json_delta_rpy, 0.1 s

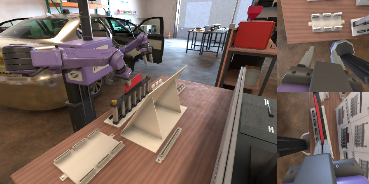R 374 -118 196, 5 55 -83, 99 -13 -2, 7. L 336 398 182, 31 -16 -94, -47 -88 -1, 56. Base. Camera 711 -830 537, -32 83 -45, 93 36 -1

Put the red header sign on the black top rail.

{"right": {"position": {"x": 0.0, "y": -0.4, "z": -1.9}, "rotation": {"roll": -0.4, "pitch": 0.1, "yaw": 0.0}, "grip": 0.01}}
